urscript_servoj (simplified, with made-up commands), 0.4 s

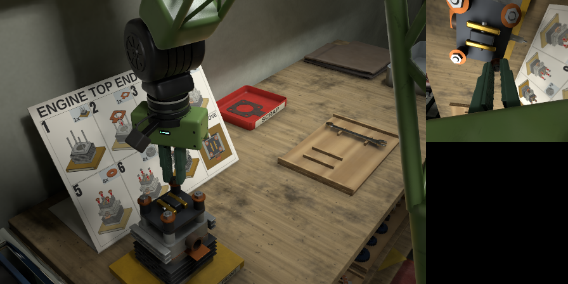R joints -10 15 125 0 41 -128, 606 94 170, -1 0 -100, 67 74 0, 12. Torso joints 559. Base. Camera 66 285 614, 76 -37 -54, -44 -90 -1
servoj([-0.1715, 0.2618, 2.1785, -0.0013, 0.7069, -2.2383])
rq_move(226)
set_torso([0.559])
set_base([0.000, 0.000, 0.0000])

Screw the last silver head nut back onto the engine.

servoj([-0.1718, 0.2609, 2.1801, -0.0030, 0.7032, -1.5904])
rq_move(255)
set_base([0.000, 0.000, -0.0002])
